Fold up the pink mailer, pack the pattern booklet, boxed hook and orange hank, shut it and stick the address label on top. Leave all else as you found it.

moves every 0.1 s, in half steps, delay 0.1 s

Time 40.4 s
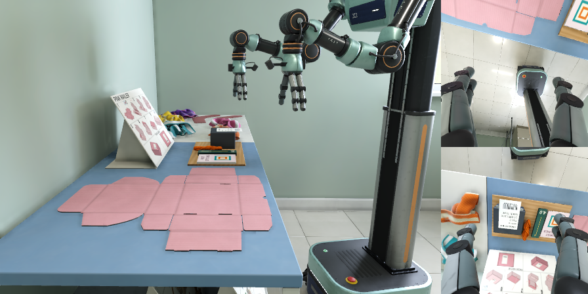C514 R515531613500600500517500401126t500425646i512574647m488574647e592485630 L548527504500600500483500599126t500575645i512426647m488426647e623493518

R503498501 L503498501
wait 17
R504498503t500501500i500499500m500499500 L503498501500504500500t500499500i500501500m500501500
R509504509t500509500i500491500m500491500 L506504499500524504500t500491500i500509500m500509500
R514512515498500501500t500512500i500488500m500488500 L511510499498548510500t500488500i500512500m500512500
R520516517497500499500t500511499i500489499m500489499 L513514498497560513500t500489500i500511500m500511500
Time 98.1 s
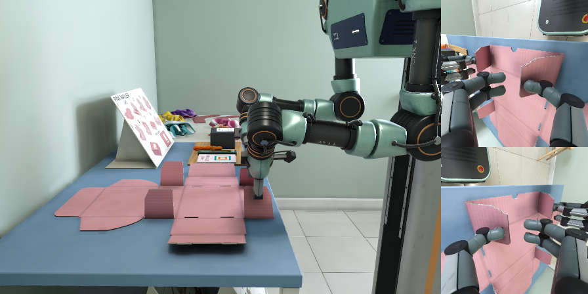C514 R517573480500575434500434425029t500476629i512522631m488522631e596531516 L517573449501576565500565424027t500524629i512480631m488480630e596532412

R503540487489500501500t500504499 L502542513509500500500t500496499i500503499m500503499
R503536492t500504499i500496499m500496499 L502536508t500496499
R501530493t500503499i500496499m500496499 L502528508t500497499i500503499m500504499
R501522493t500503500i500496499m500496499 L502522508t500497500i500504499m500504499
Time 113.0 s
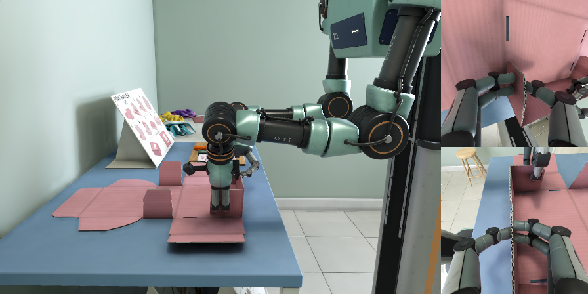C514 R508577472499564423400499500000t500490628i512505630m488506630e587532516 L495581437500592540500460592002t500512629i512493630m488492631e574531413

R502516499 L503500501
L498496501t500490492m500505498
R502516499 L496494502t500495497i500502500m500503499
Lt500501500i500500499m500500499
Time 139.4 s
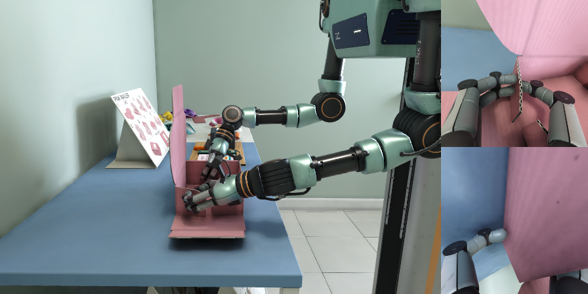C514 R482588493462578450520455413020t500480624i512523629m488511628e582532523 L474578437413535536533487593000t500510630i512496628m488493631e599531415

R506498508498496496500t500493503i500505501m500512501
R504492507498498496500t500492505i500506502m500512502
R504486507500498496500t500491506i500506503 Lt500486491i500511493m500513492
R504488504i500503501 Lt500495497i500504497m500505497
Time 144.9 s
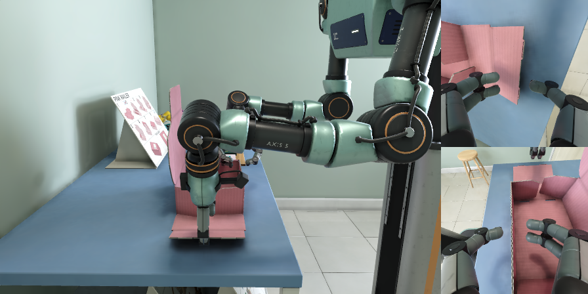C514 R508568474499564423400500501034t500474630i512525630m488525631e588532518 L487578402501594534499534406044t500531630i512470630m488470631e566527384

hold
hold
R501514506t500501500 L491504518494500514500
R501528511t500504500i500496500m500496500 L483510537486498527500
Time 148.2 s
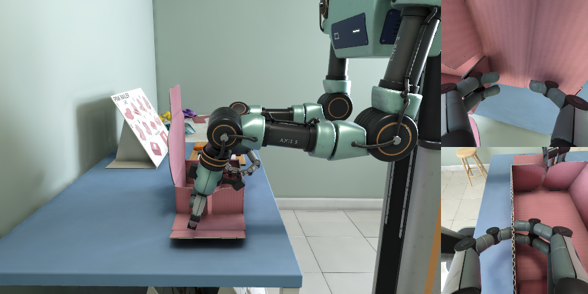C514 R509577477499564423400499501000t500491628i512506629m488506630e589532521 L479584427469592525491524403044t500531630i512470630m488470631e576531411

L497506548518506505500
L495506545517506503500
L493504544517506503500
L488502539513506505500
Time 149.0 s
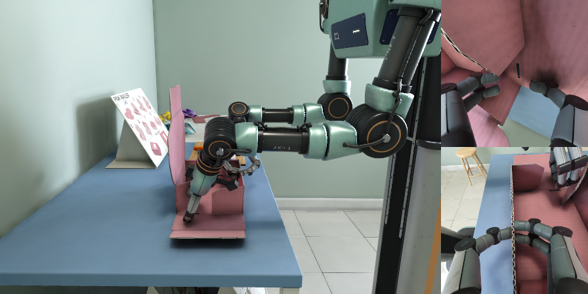C514 R509577477499564423400499501000t500491628i512506629m488506630e589532521 L475585443468584543484540410044t500531630i512470630m488470631e574531415

L514496478497498499500
L523494455488496495500
L521492443483494493500
R505514502 L516486434479492490500
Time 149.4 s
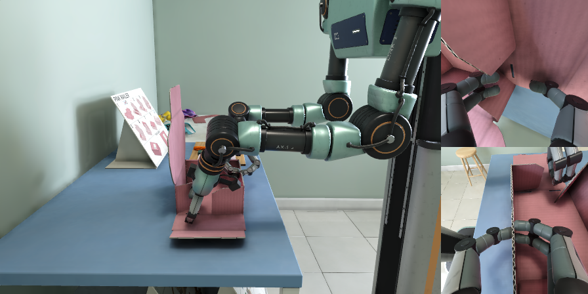C514 R509577477499564423400499501000t500491628i512506629m488506630e589532521 L477584437468587538486536408044t500531630i512470630m488470631e575531414

L516484425480494487500
L517480418483496484500
L521480416488496479500
L524480421497498475500
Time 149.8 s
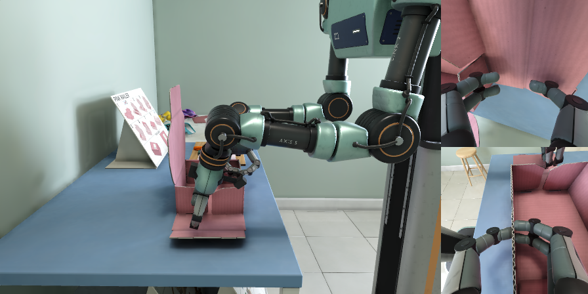C514 R509577477499564423400499501000t500491628i512506629m488506630e589532521 L482581419477594525494524403044t500531630i512470630m488470631e574531404

L524484430508500471500
L524486437514502469500
L522486440514502469500
L514490464510502479500
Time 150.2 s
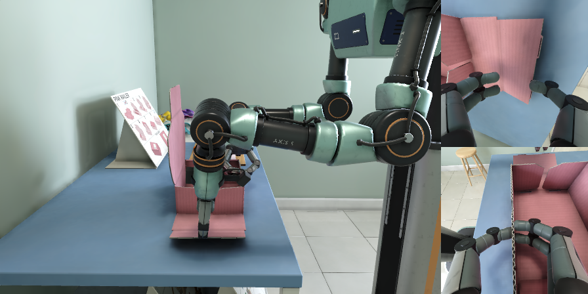C514 R509577477499564423400499501000t500491628i512506629m488506630e589532521 L486578407494595531498531405044t500531630i512470630m488470631e570529391

L506496486
hold
hold
hold
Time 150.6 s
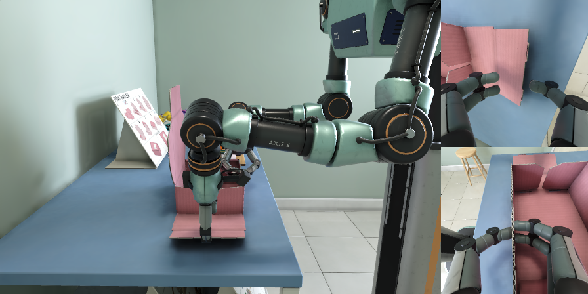C514 R509577477499564423400499501000t500491628i512506629m488506630e589532521 L488578404501594534500534406044t500531630i512470630m488470631e567527385

hold
hold
L501500502
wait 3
L500522504498500501500
L500544509
L501548511496500500500
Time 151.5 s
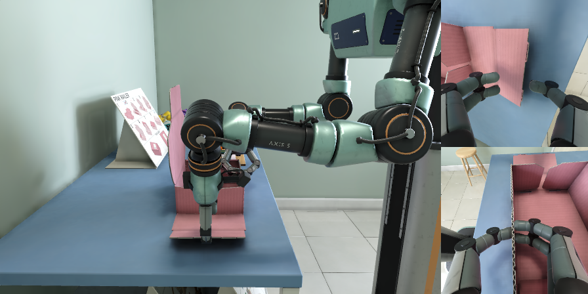C514 R509577477499564423400499501000t500491628i512506629m488506630e589532521 L488581404500594533500533406044t500531630i512470630m488470631e567528387

L502534508
L501520511496500500500
L500514513
L498506519
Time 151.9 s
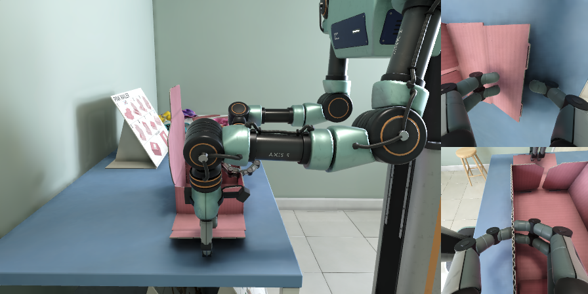C514 R509577477499564423400499501000t500491628i512506629m488506630e589532521 L488587406501595531500531405044t500531630i512470630m488470631e567528390

L500502522
L502498526
L501496533
L502480544507500501500
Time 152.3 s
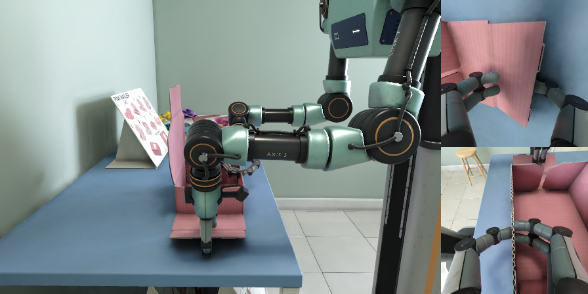C514 R509577477499564423400499501000t500491628i512506629m488506630e589532521 L488588411501595531500531405044t500531630i512470630m488470631e567529395

L500462554512500501500
L502448553515500499500
L500442549515500499500t500499499
L501436547518500500500
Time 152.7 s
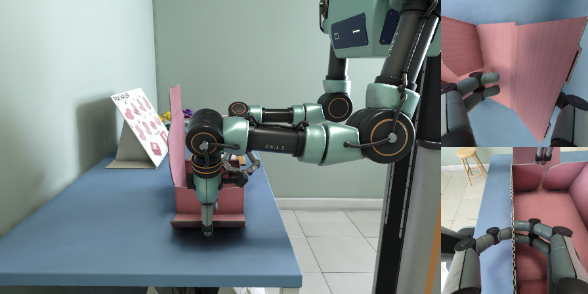C514 R509577477499564423400499501000t500491628i512506629m488506630e589532521 L488580421501592538500538408045t500532630i512470630m488470631e567530399

L500436549518500500500
L501440551518500500500
L500444554520500499500t500498500
L501450560521500498500
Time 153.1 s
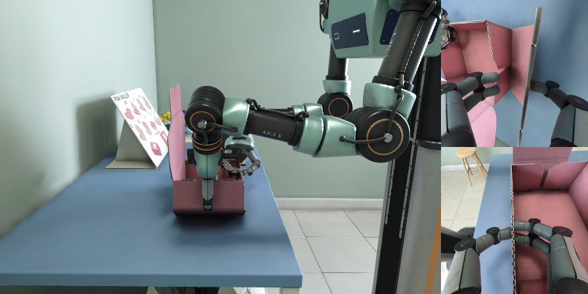C514 R509577477499564423400499501000t500491628i512506629m488506630e589532521 L488569429500588548500548412045t500532629i512470630m488470631e566530401

L501456564520500499500t500498500
L500464567521500501500t500498500
L500470572521500501500
L501480573518500500500
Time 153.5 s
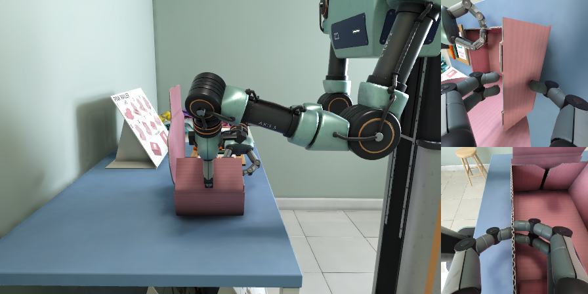C514 R509577477499564423400499501000t500491628i512506629m488506630e589532521 L488559444500579561500561421043t500531630i512470630m488470631e565529409

L501488573518500500500
L501502564515500499500
L502514553513500500500
L501526542513500500500
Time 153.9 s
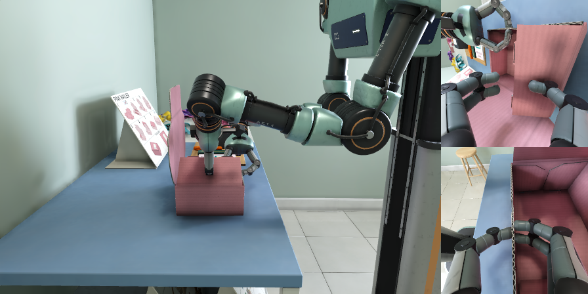C514 R509577477499564423400499501000t500491628i512506629m488506630e589532521 L488558458500572570500570428043t500530629i512470630m488470631e566529417

L502526526511500499500
L502492490502500499500
L502452454494500501500
L500440424491500500500t500501500
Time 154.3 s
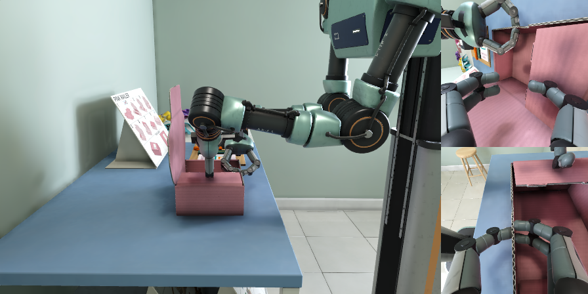C514 R509577477499564423400499501000t500491628i512506629m488506630e589532521 L488558460500569572500572431041t500529629i512470630m488470631e566529416

L499452407491500500500t500502500
L499472398491500500500
L501486394493500499500
L502502396
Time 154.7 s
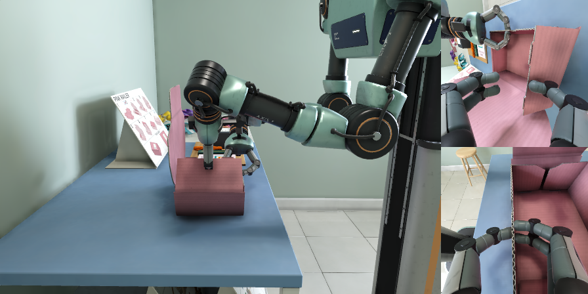C514 R509577477499564423400499501000t500491628i512506629m488506630e589532521 L488550441500574568500568426043t500531629i512470630m488470631e564529397

L500512397
L500526395
L501536399
L501550408
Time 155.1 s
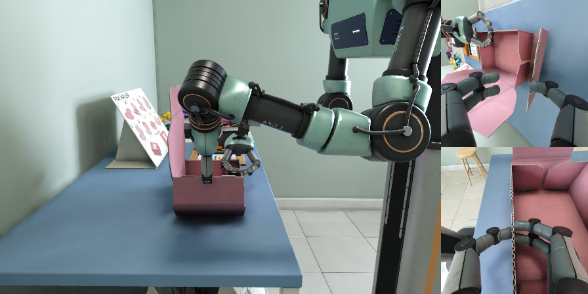C514 R509577477499564423400499501000t500491628i512506629m488506630e589532521 L488552422501574567500567426043t500531629i512470630m488470631e565525382

L499560418503500501500
L499572436510500502500
L501580457516500501500
L501572506522500500500
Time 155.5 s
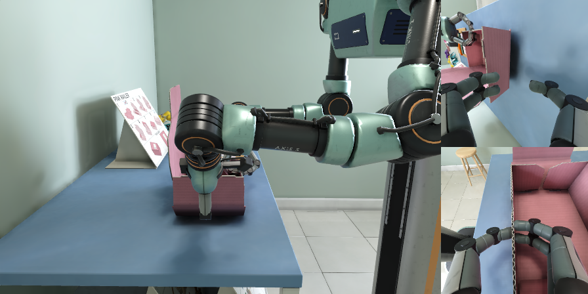C514 R509577477499564423400499501000t500491628i512506629m488506630e589532521 L488564405501572570500570428043t500531629i512470630m488470631e566521371

L501558551527498500500
L501534587530498501500
L501514593525500501500
L500500563515500499500
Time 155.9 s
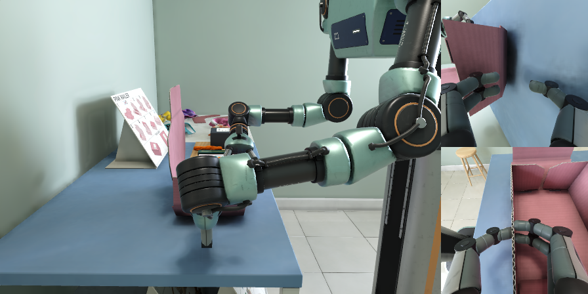C514 R509577477499564423400499501000t500491628i512506629m488506630e589532521 L488576415500555583500583445043t500531629i512470630m488470631e563524379

L500498527
L501498502500500500500
hold
L502498504
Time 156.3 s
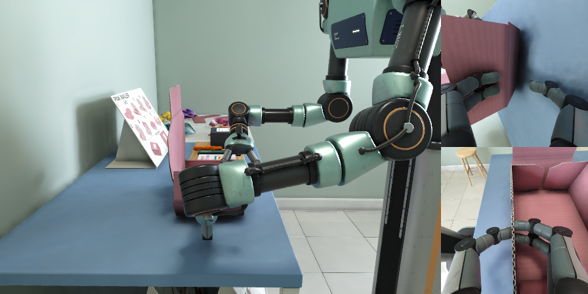C514 R509577477499564423400499501000t500491628i512506629m488506630e589532521 L488576420500552586500586448043t500531629i512470630m488470631e563525381

L501496520503500501500
L501494538504500500500
L500492549504500500500
L501490551504500500500
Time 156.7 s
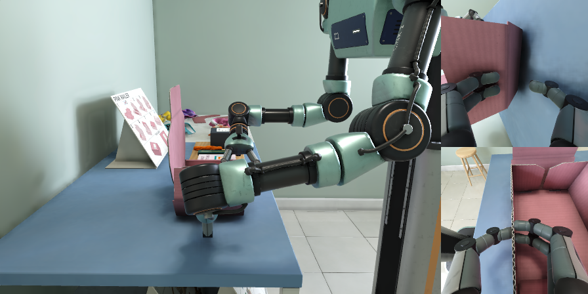C514 R509577477499564423400499501000t500491628i512506629m488506630e589532521 L488576423500550586500586450043t500531629i512470630m488470631e564526383

L502488548
L501488547
L501484547495500503500
L502482544487500509500
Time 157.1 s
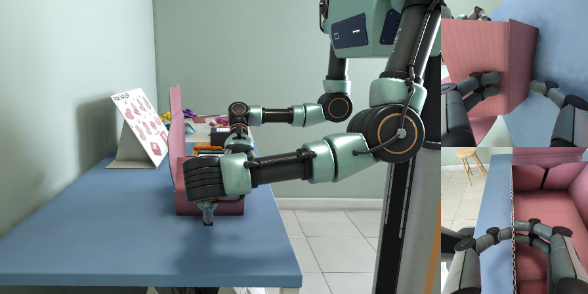C514 R509577477499564423400499501000t500491628i512506629m488506630e589532521 L488573434500549587500587451043t500531629i512470630m488471630e565528390

L504482540478498515500
L507486537473498518500
L506490535471498519500i500500501
L503494532471496519500t500495500i500503501m500504500
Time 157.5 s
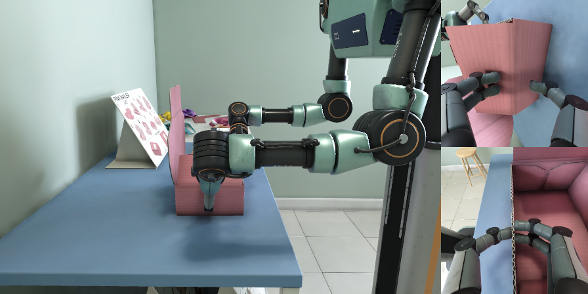C514 R509577477499564423400499501000t500491628i512506629m488506630e589532521 L488570442494562579492578438043t500531629i512471630m488470631e572531398

L501502524469494518500t500494500i500504501m500505500
L498506514468494516500i500504501m500505500
L495516509472494512500t500501500i500504501m500505500
L494526505477496507500i500505500m500505500
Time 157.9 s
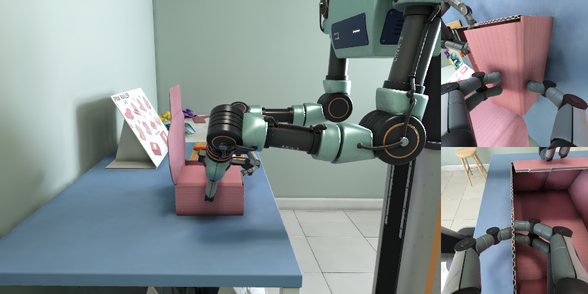C514 R509577477499564423400499501000t500491628i512506629m488506630e589532521 L488571445484574565486564424036t500528629i512473630m488475631e577532406

L492534502479496503500m500505500
L490538498480496501500i500499500m500505500
L491538495483496497500i500499500m500505500
L491538495484496495500t500498500i500500501m500501500
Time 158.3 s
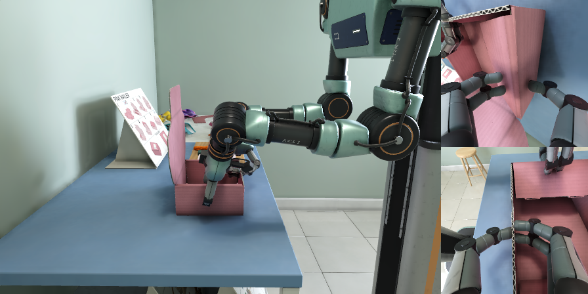C514 R509577477498564423400499501000t500491628i512506629m488506630e589532521 L486577445479583552487550415035t500529629i512475630m488480631e577531414

L490536494485496492500t500495499i500503499m500503499
L492532493487498491500t500495499i500504499m500504498
L492526493489498492500t500495499i500504499m500505498
L494522492490498494500t500496499i500504499m500506498
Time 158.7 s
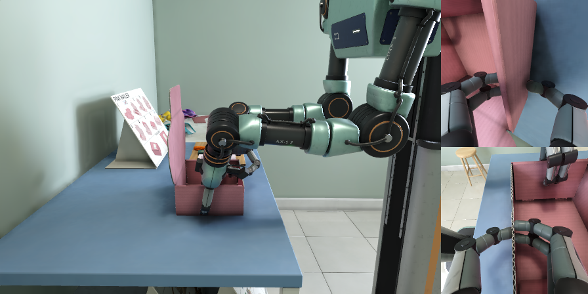C514 R509577477498564423400499501000t500491628i512506629m488506630e589532521 L485583444482588545491544410030t500525629i512476630m488479630e575531417

L493518495t500497499
L496514497t500497499i500504499m500507498
L498510496t500497499i500504499
Lt500496499i500505499m500508498
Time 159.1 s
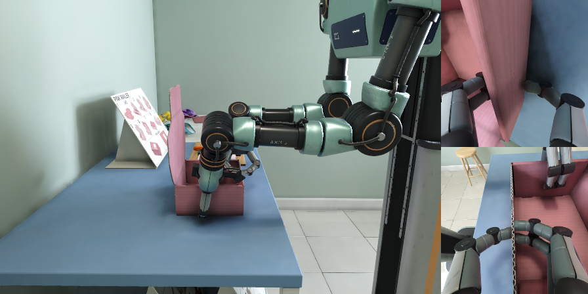C514 R509577477498564423400499501000t500491628i512506629m488506630e589532521 L484586444484590541493540409024t500521627i512479629m488481630e572530418

L499506494503502510500m500508498
L499508494506502521500t500496499i500505499m500509498
L500510496512504528500i500506498
L500514496512504530500t500495498m500510496
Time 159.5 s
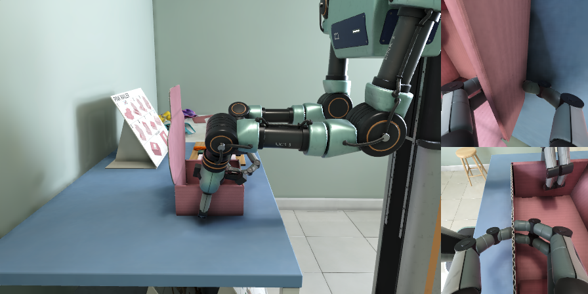C514 R509577477498564423400499501000t500491628i512506629m488506630e589532521 L483586444478588543489541410023t500520627i512479629m488481630e576531417

L500516496512504525500i500507498
L502520495511504522500i500509497m500511495
L502522495508504516500t500495499m500512495
L503524496506504513500
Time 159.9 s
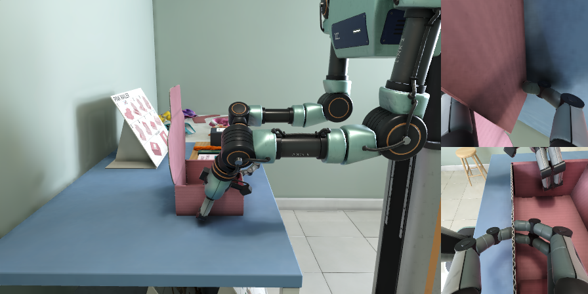C514 R509577477498564423400498501000t500491628i512506629m488506630e588532521 L483586444462578551479546414024t500519625i512477630m488480631e584532413

L503526496504504509500t500494500i500511497
L503530496504504509500
L503532496503504505500t500493500i500512496m500514494
L503536496
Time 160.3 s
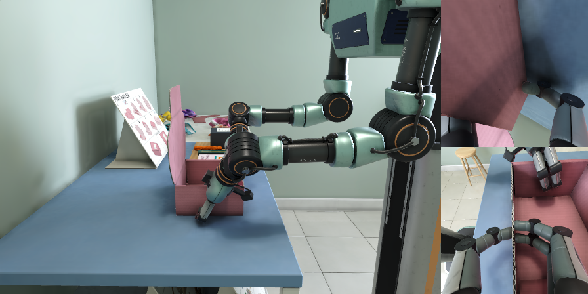C514 R509577477498564423400498501000t500491628i512506629m488506630e588532521 L482586444458574553475547415024t500519625i512476630m488480632e585532412

hold
Lt500492499i500514496m500516493
hold
hold
L504528498499504498500t500496500i500508498m500509497
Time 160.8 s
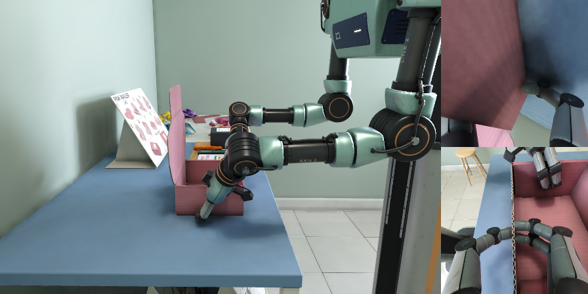C514 R509577477498564423400498501000t500491628i512506630m488506630e588532521 L482587444458574552476547415024t500519625i512475630m488479632e585532412

L504520498496502493500t500500501i500501500m500501500
L502512499495500489500t500502500i500499500m500499500
L502504499494498487500t500503500i500498500m500498500
L500500500490498480500
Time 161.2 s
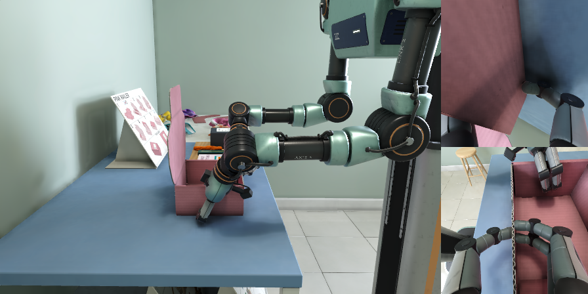C514 R509577477499564423400499501000t500491628i512506630m488506630e589532521 L483587444464580549480544413028t500520625i512473630m488477632e583532414

L500500500487496473500t500501500
L500502500485496470500
L500502500485496470500m500502499
L500502500490496480500
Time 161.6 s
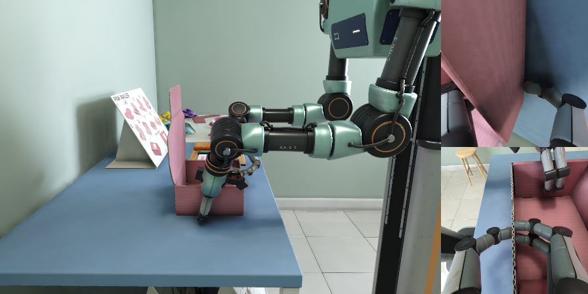C514 R509577477499564423400499501000t500491628i512506630m488506630e589532521 L483588443480590539491538408030t500521625i512472630m488475632e574530418

hold
L502500499499500498500i500502500m500503499
Lt500500505i500504501m500502499
Lt500499505i500504501
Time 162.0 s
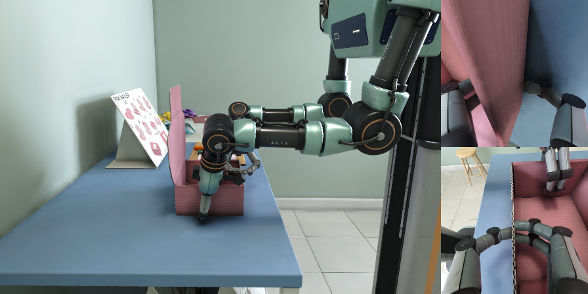C514 R509577477499564423400499501000t500491628i512506630m488506630e589532521 L483588444483591537493537407030t500521625i512473630m488476632e573530419

Li500499500
Lt500498501i500499500m500501499
Lt500498500
Lt500498500
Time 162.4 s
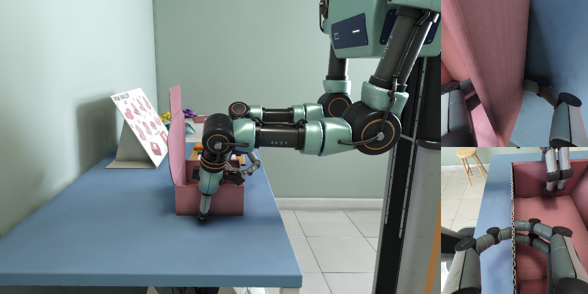C514 R509577477499564423400499501000t500491628i512506630m488506630e589532521 L483588444483591537493537407028t500519630i512473631m488475631e573530419

Lt500498500
Lt500499498i500504499m500504498
Lt500492494i500510496m500511495
Lt500485490i500516493m500517492
Lt500484490i500515493m500516492
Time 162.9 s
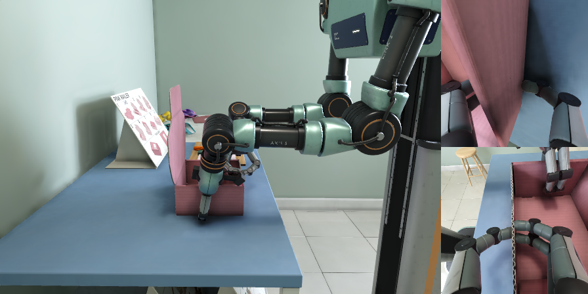C514 R509577477499564423400499501000t500491628i512506630m488506630e589532521 L483588443483591537493537407024t500519629i512476630m488477630e573530419

L500498500503500501500t500483490m500516493
L500496500507502501500i500515494m500516493
L502496499512502501500t500483489
L500494500513502500500i500515493
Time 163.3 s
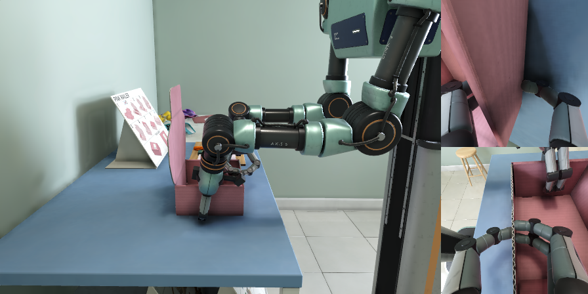C514 R509577477499564423400499501000t500491628i512506630m488506630e589532521 L483588443483590540492539408022t500518629i512478630m488479630e573530417

L500494500515502499500t500482489i500515493m500516492
L500492500515504499500
L500492500514504502500
L500492500513502505500t500482489m500515493
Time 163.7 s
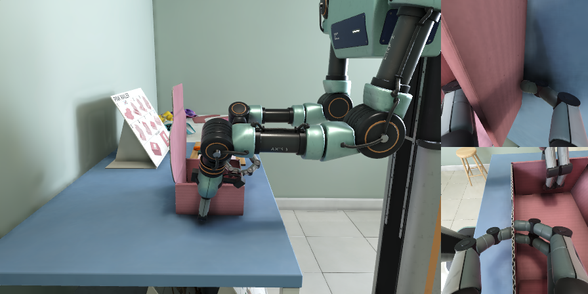C514 R509577477499564423400499501000t500491628i512506629m488506630e589532521 L483587443484586548490547412017t500516628i512482629m488482629e572531413

L503494501512502505500
L502494504512502505500t500482489i500512494
L502496504
hold
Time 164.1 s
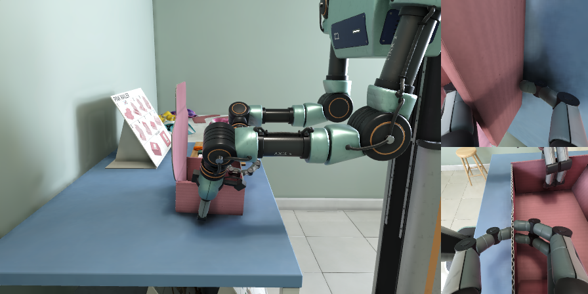C514 R509577477499564423400498501000t500491628i512506629m488506630e589532521 L483586443481583553488552415015t500516628i512483629m488484630e573531411

hold
L502500504503500510500
L504502503501500520500
L504506504501500524500
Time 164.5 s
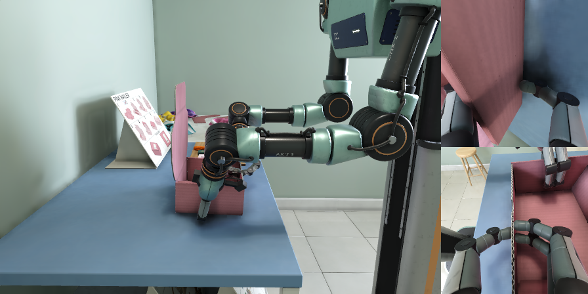C514 R509577477499564423400498501000t500491628i512506629m488506630e589532521 L483586443476582552485550415015t500515628i512483629m488484630e576531411

L504510504502500521500
L504514503503502521500
L505518502504502522500
L505522502504502522500
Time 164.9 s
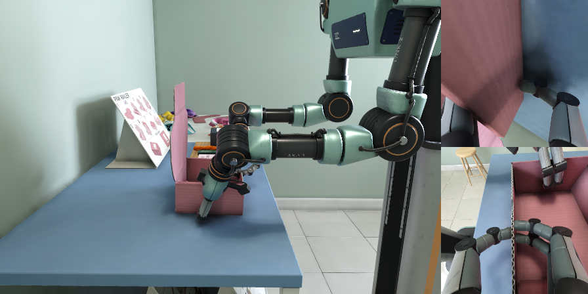C514 R509577477498564423400498501000t500491628i512506630m488506630e589532521 L483586443466579551481547414014t500515628i512483629m488485631e581532412

L508526503505504520500i500513494m500514491
L508530503507506519500
R503514501501498497500 L509532500508508521500
L509536500
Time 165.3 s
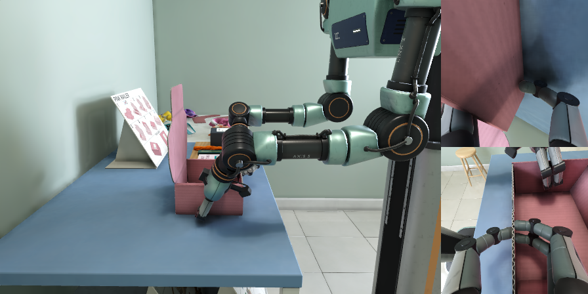C514 R509577477498564423400499501000t500491628i512506630m488506630e588532521 L482586443462578550479546414014t500515628i512483629m488485631e582532412

L512538501
hold
hold
R504510500 L512530501508508512500
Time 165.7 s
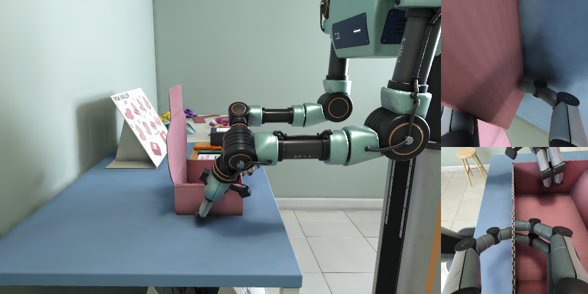C514 R509577477499564423400499501000t500491628i512506630m488506630e588532521 L482586443461578550479545413014t500515627i512483628m488485631e583532413

R507506501 L512522501506506508500
R507502501 L512514501505506506500
R509498500 L512506501504506504500
L512508501
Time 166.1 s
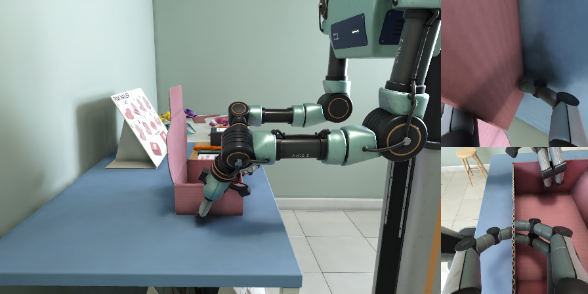C514 R509577477499564423400500501000t500491628i512506630m488506630e589532521 L482586443464579549479544413013t500514628i512483629m488485631e582532413

L512514501507504510500
L511518499507502510500
L511522499507502510500
Ri500485490m500485490 L508528498507504510500
